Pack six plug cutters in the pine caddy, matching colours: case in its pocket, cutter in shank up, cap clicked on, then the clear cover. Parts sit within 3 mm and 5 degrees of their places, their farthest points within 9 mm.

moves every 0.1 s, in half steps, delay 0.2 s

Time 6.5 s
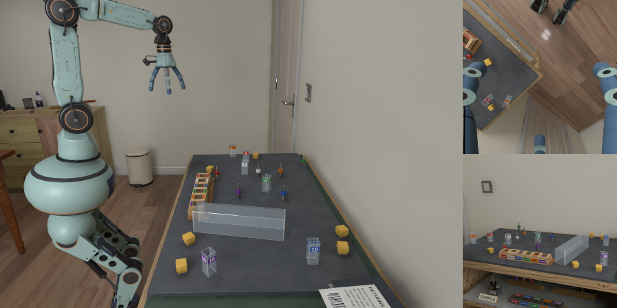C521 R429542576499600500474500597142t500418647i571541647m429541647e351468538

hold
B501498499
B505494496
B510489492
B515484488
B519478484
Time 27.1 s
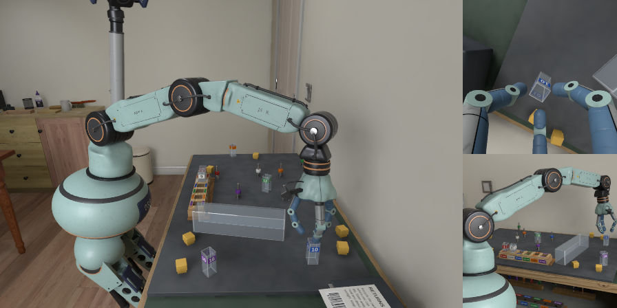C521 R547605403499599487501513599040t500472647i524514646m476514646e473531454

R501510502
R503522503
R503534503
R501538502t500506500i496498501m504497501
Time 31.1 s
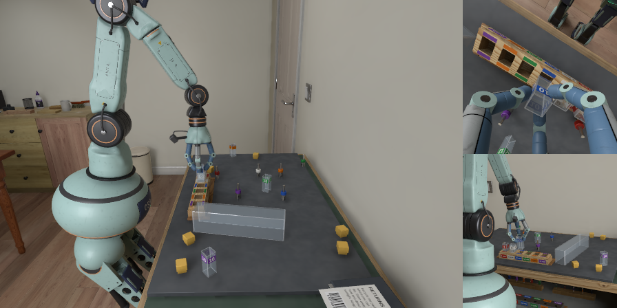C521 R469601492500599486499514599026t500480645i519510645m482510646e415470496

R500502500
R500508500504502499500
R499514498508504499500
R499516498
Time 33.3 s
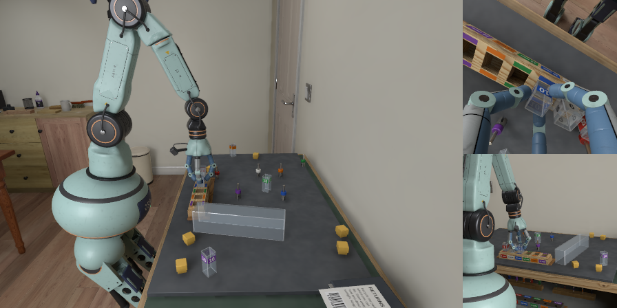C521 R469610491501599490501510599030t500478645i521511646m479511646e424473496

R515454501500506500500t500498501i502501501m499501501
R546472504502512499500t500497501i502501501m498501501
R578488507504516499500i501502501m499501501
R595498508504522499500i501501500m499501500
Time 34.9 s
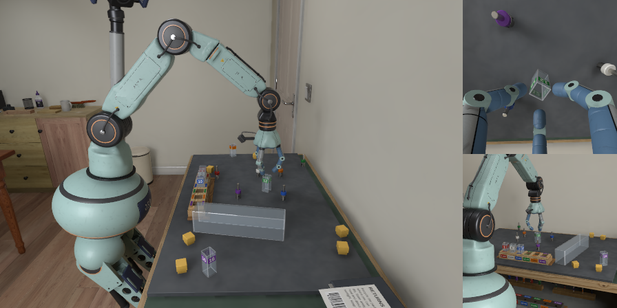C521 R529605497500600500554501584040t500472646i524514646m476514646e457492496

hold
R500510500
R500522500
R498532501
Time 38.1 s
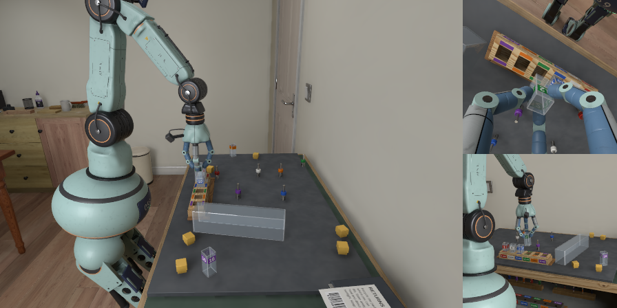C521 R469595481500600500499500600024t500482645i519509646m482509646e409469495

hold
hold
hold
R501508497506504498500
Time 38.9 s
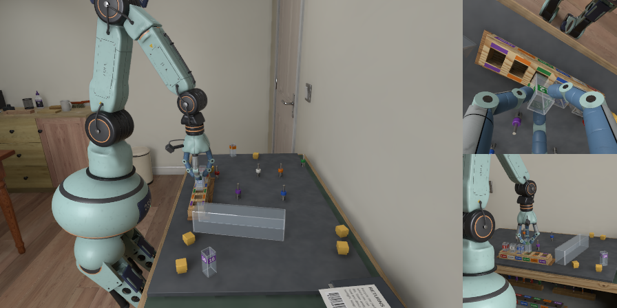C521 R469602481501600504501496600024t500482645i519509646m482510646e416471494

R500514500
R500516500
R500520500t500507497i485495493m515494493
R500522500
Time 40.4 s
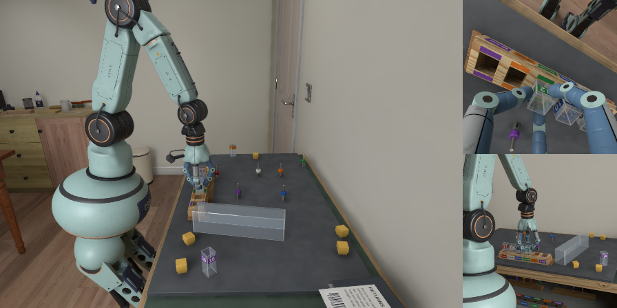C521 R469610481501600504501496600027t500481645i520510646m480510647e424473491

R503436520500496500500t500494501i503503500m496503500
R509436541500494500500
R518454568500492500500
R524478589500492500500t500499500
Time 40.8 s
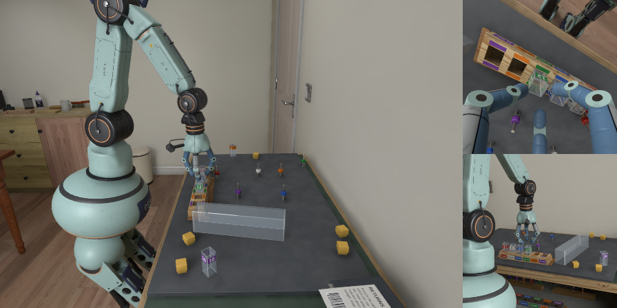C521 R470599483501600504500496600039t500474646i524514646m476514647e416471494

R527492599500490500500
R528498601501488502500
R527502603501488502500
R526504601502488499500
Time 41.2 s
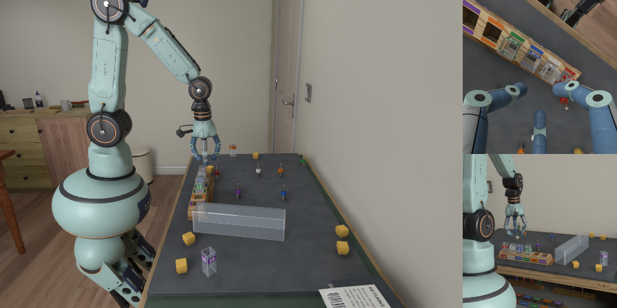C521 R475595502501600502493498600040t500473646i524514646m475514647e412470496

R527504603502486499500m501500500
R527504603500484500500
R527504603500484500500
R527504603502484499500
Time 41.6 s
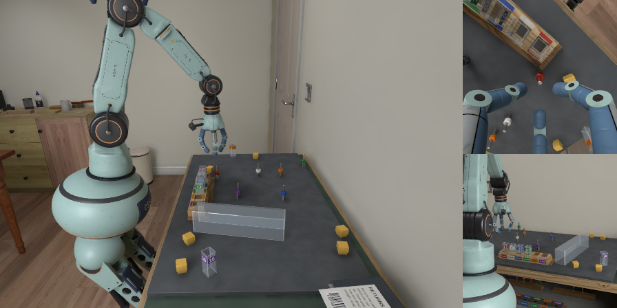C521 R481595524500600502483499598040t500472646i524514646m476514647e420472500

R527506603502484499500
R526506601500486500500
R527508603500486500500
R526510601500486500500
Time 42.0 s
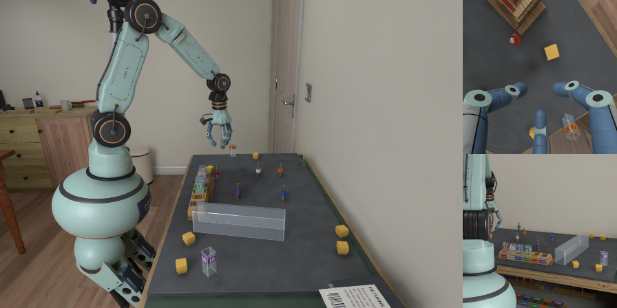C521 R487596546500600501471499596040t500472646i524514646m476514647e429476508

R525510600502488499500
R528512601502490499500
R527518599500492500500
R525524593500492500500
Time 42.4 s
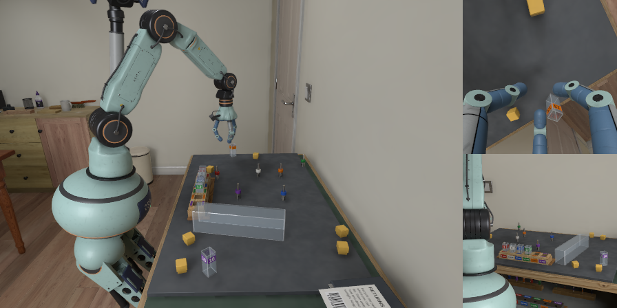C521 R493598568500600500462500593040t500472646i524514646m476514647e438483520

R517528571502494499500
R511530545502496499500
R505520519
R502506506
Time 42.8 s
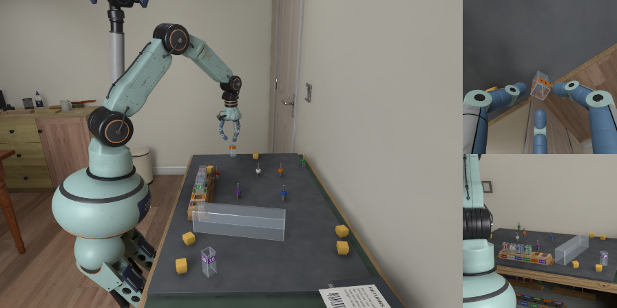C521 R497603586500600499457501591040t500472646i524514646m476514647e445493533

hold
hold
R501512497500498500500
R502522495
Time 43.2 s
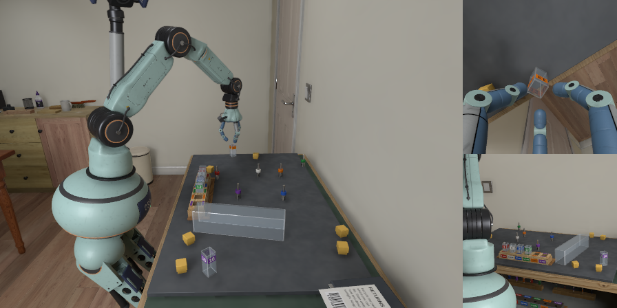C521 R498605588500600500457500590040t500472646i524514646m476514647e447495535

R503532497
R502536499t500505500i496497500m505497500
R500528500t500502500i499499500m502499499
R500514500t500504498i494497498m506496497
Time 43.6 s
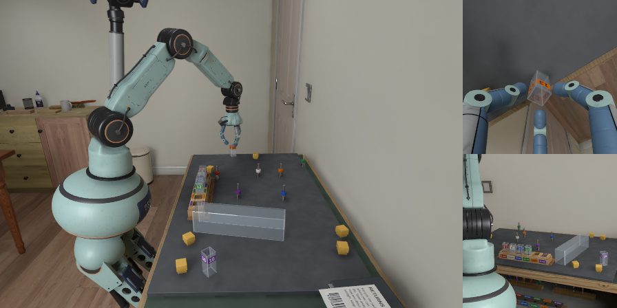C521 R498610587500600500456500590040t500473646i524514646m476514647e448496536

Rt500504500i496498500m504497500
R500502500t500503501m502498501
Rt500502501i502502501m497502501
Rt500504500
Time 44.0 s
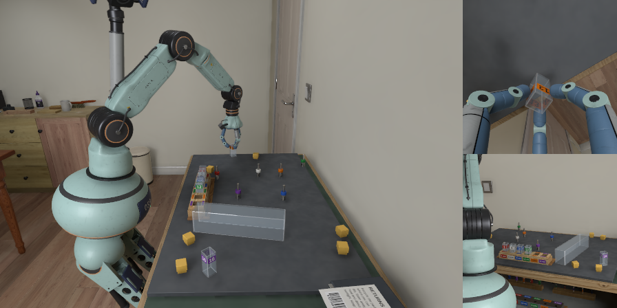C521 R498613587500600500456500590030t500478646i520512646m480511646e449498537

Rt500502499i497498499m504498499
R499496498t500505498i490494497m511494497
R499476496t500508496i486491494m515491494
R498452488502502499500t500509496i486493494m514493494
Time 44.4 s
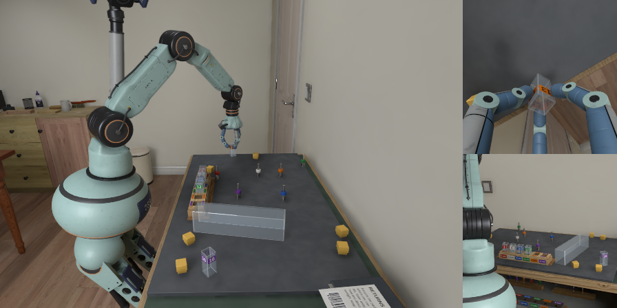C521 R498613587500600500456500590028t500481646i520512646m480511646e449498537

R492434467502504499500
R484428442500506500500
R481434422498508501500
R478450410498508501500t500507497
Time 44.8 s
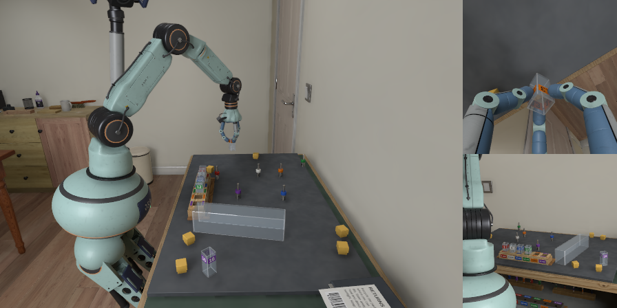C521 R497602582501600501458500591024t500482645i519510646m482509646e446492532

R478460404498510501500
R476468400499510503500
R476476400499510503500
R476480398500512500500
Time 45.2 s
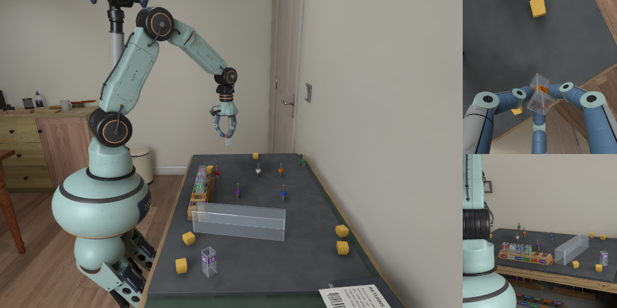C521 R492591562501600500465500594024t500482645i519510646m482509646e436481518

R475484396498514501500
R475486396498514501500
R476488398498514501500
R476490398498514501500
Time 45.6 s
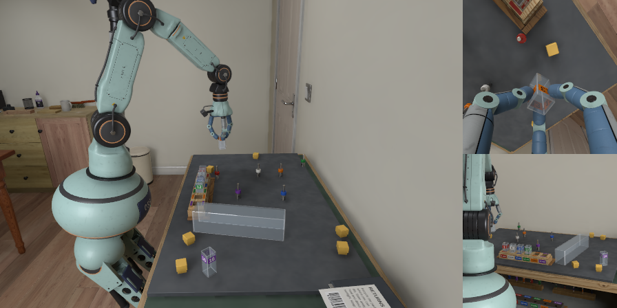C521 R486587540500600501473499596024t500482645i519510646m482509646e426474506

R475492396498512501500
R475494396498512501500
R477496395498512501500
R477496395498512501500
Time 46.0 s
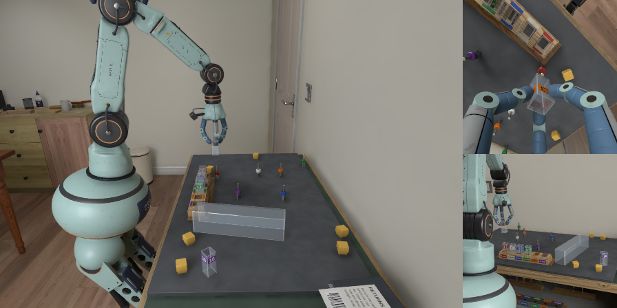C521 R480585515500600501484499599024t500482645i519510646m482509646e412470497

R477498395496510501500
R475498396496510501500
R476500393498510501500
R477502395498508501500
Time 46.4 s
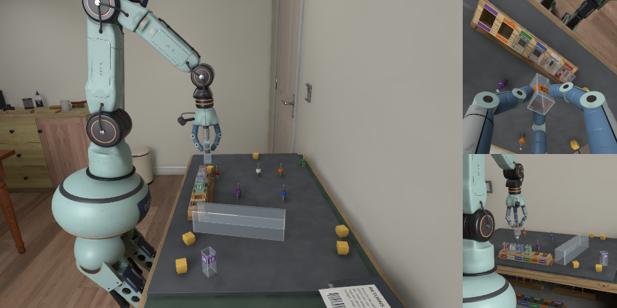C521 R475584495500600501491499600024t500482645i519510646m482509646e406469496

R479506407496506501500
R482516425496506501500
R490542457
R498566484
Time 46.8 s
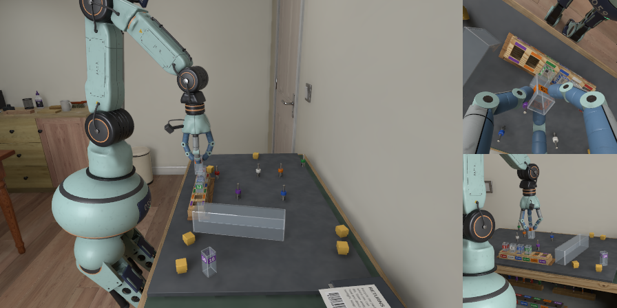C521 R470585474500600501497499600024t500482645i519510646m482509646e405469497

R503570497
R502556499
R500530500
hold
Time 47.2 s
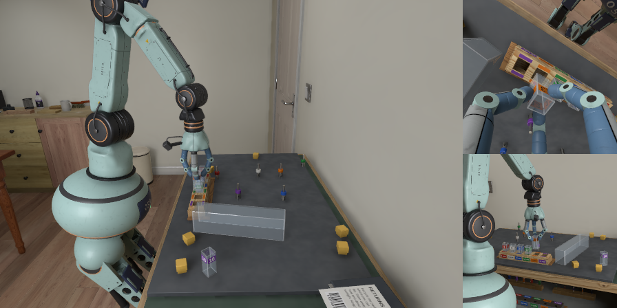C521 R469598471499600500498500600024t500482645i519510646m482509646e414470493

Ri486495494
R500500500
R500502500502500499500
R502508499506500498500
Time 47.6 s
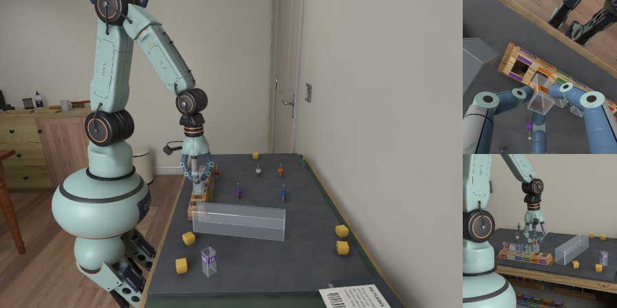C521 R469600471500600500498500600024t500482645i519510646m482509646e417471492

R501514497507498497500
R500514496506498498500
R501514497
R500514500
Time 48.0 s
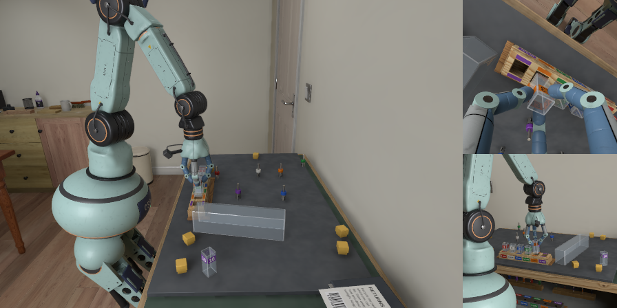C521 R469602471501600504497496600024t500482645i519510646m482509646e419472491

R500514500
R500516500
R500520500
R500522500m514495493
